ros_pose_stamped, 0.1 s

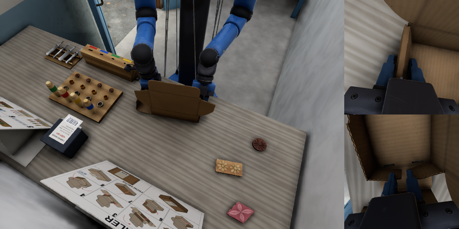R 451 -121 71, -2 8 -100, 100 0 -2, 21. L 477 90 30, 57 -3 -82, -5 -100 1, 30. Base. Camera 960 52 770, -50 -9 -86, -16 99 -1
right_pose: {position: {x: 0.4512, y: -0.1213, z: 0.0711}, orientation: {x: -0.708, y: -0.705, z: -0.021, w: 0.036}}
right_gripper: {position: 0.0210}
left_pose: {position: {x: 0.4774, y: 0.0899, z: 0.0298}, orientation: {x: 0.953, y: -0.020, z: 0.302, w: 0.012}}
left_gripper: {position: 0.0301}
base: {forward: 0.0000, left: 0.0000, turn_left: 0.000}

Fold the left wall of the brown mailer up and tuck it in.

right_pose: {position: {x: 0.4511, y: -0.1213, z: 0.0651}, orientation: {x: -0.708, y: -0.705, z: -0.021, w: 0.038}}
right_gripper: {position: 0.0221}
left_pose: {position: {x: 0.4791, y: 0.0947, z: 0.0301}, orientation: {x: 0.953, y: -0.020, z: 0.301, w: 0.010}}
left_gripper: {position: 0.0002}
base: {forward: 0.0001, left: -0.0001, turn_left: 0.000}
